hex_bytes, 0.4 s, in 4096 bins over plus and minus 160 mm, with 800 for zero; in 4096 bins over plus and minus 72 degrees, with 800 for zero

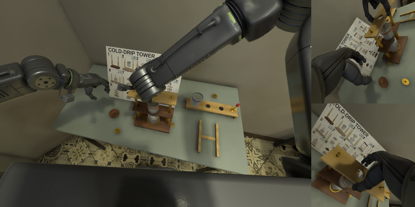R -13 411 297, -2 100 1, 22 0 97, 62, tips 12 2 105, 20 76 106, 5 77 106, -8 36 47, -19 35 43. L -221 419 301, 0 100 0, -70 0 -72, 41, tips 12 -12 104, 20 -66 106, 6 -66 105, -8 -34 55, -18 -33 50. Base. Head 3 59. Camera 681, 0 85 52, 100 0 0

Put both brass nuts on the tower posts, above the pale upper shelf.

63A9246078007FE7CC2D58008008008008008008008008008007F182E80C7F38249438EEC7A7FD8047AD7CC800800800800800800800800800800800800800800800800800800800800
